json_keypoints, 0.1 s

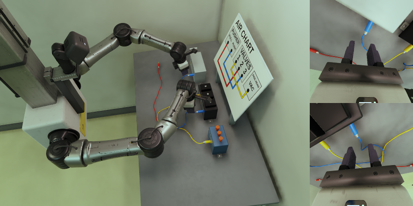R 650 -30 97, 15 -5 -99, -34 -94 0, 35. L 674 245 97, 15 3 -99, 18 -98 0, 36. Base. Camera 463 -695 1141, 0 58 -81, 98 -17 -12
{"right": {"points": [632.8, -23.9, 215.8, 659.8, -3.9, 97.3, 640.8, -56.0, 97.2]}, "left": {"points": [655.7, 240.7, 215.1, 678.9, 217.2, 96.4, 668.7, 271.9, 96.7]}, "base": [0.0, 0.0, 0.000]}

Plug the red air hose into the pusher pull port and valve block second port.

{"right": {"points": [623.3, -21.7, 225.8, 651.7, -3.6, 107.3, 629.1, -54.3, 107.2]}, "left": {"points": [646.1, 240.1, 226.1, 670.8, 218.4, 107.5, 656.9, 272.2, 107.7]}, "base": [-0.1, 0.0, 0.000]}
